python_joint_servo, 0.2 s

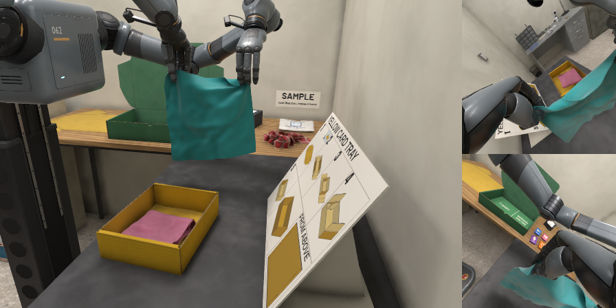R joints 142 53 -133 124 -2 22 113, 377 72 334, 1 0 -100, 5 100 0, 0, tips 17 38 125, 24 51 125, 6 50 126, -13 47 121. L joints 59 32 -20 70 -97 98 124, 582 61 332, 0 -1 -100, 3 100 -1, 0, tips 17 -42 122, 24 -57 124, 6 -55 123, -13 -52 121. Torso joints 703. Base. Camera 680 -813 444, -14 92 -35, 99 16 1
right.servo_j([2.477, 0.923, -2.321, 2.158, -0.030, 0.393, 1.969])
right.gripper.move(0.000)
right.move_thumb(0.017, 0.038, 0.125)
right.move_index(0.024, 0.051, 0.125)
right.move_middle(0.006, 0.050, 0.126)
right.move_ring(-0.013, 0.047, 0.121)
left.servo_j([1.025, 0.562, -0.354, 1.226, -1.690, 1.710, 2.160])
left.gripper.move(0.000)
left.move_thumb(0.017, -0.042, 0.122)
left.move_index(0.024, -0.057, 0.124)
left.move_middle(0.006, -0.055, 0.123)
left.move_ring(-0.013, -0.052, 0.121)
torso.move(0.703)
base.move(0.000, 0.000, 0.000)

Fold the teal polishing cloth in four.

right.move_thumb(0.019, 0.061, 0.116)
right.move_index(0.023, 0.037, 0.119)
right.move_middle(0.006, 0.042, 0.122)
left.move_thumb(0.019, -0.055, 0.116)
left.move_index(0.023, -0.048, 0.121)
left.move_middle(0.006, -0.053, 0.122)
